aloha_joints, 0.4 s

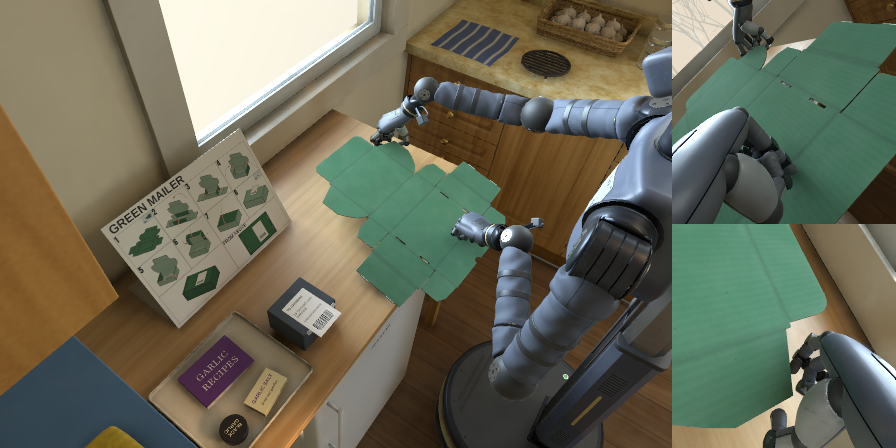R joints 57 19 -42 48 56 -61 -22, 711 -193 926, -7 -5 -100, 83 56 -8, 26, tips 16 19 107, 16 76 108, 6 44 75, -10 40 66, -21 39 59. L joints 4 21 -60 124 -21 -67 44, 363 -25 896, 24 -11 -96, -88 39 -27, 0, tips 21 -44 80, 17 -47 124, 6 -44 74, -10 -40 66, -23 -39 60. Torso joints 796. Base. Camera 146 882 1957, 38 -53 -76, -81 -58 0
[0.072, 0.362, -1.055, 2.164, -0.359, -1.177, 0.764, 0.00, 0.021, -0.044, 0.080, 0.017, -0.047, 0.124, 0.006, -0.044, 0.074, -0.010, -0.040, 0.066, -0.023, -0.039, 0.060, 0.990, 0.333, -0.737, 0.841, 0.969, -1.068, -0.383, 0.27, 0.016, 0.019, 0.107, 0.016, 0.076, 0.108, 0.006, 0.044, 0.075, -0.010, 0.040, 0.066, -0.021, 0.039, 0.059, 0.796, 0.000, 0.000, 0.000]

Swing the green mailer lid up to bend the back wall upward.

[0.073, 0.362, -1.055, 2.161, -0.356, -1.178, 0.763, 0.00, 0.022, -0.044, 0.081, 0.016, -0.050, 0.125, 0.006, -0.044, 0.074, -0.010, -0.040, 0.066, -0.022, -0.039, 0.060, 0.948, 0.392, -0.735, 0.996, 0.953, -1.118, -0.303, 0.27, 0.016, 0.019, 0.107, 0.016, 0.076, 0.108, 0.006, 0.044, 0.075, -0.010, 0.040, 0.067, -0.021, 0.039, 0.059, 0.796, 0.000, 0.000, 0.000]
